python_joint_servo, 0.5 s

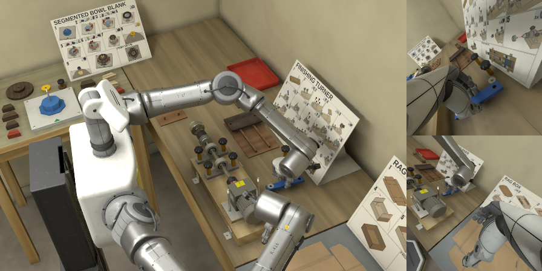R joints 55 91 -45 119 -80 62 -159, 477 -264 247, -22 12 -97, 89 43 -14, 89, tips 10 -2 134, 25 104 136, 6 104 135, -12 104 131. L joints 96 19 -115 62 -84 89 -32, 644 89 32, 0 3 -100, -1 -100 -3, 19, tips 15 -32 134, 25 -67 135, 6 -66 135, -11 -47 61. Torso joints 711. Base. Camera 127 -1173 1492, 14 73 -66, 96 -26 -9
right.servo_j([0.958, 1.581, -0.789, 2.071, -1.389, 1.077, -2.768])
right.gripper.move(0.089)
right.move_thumb(0.010, -0.002, 0.134)
right.move_index(0.025, 0.104, 0.136)
right.move_middle(0.006, 0.104, 0.135)
right.move_ring(-0.012, 0.104, 0.131)
left.servo_j([1.675, 0.334, -2.008, 1.081, -1.473, 1.551, -0.563])
left.gripper.move(0.019)
left.move_thumb(0.015, -0.032, 0.134)
left.move_index(0.025, -0.067, 0.135)
left.move_middle(0.006, -0.066, 0.135)
left.move_ring(-0.011, -0.047, 0.061)
torso.move(0.711)
base.move(0.000, 0.000, 0.000)

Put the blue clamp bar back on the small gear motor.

right.move_middle(0.006, 0.105, 0.135)
right.move_ring(-0.012, 0.105, 0.131)
left.servo_j([1.778, 0.404, -1.970, 1.161, -1.434, 1.623, -0.580])
left.gripper.move(0.004)
left.move_thumb(0.015, -0.052, 0.128)
left.move_index(0.024, -0.058, 0.132)
left.move_middle(0.006, -0.058, 0.131)
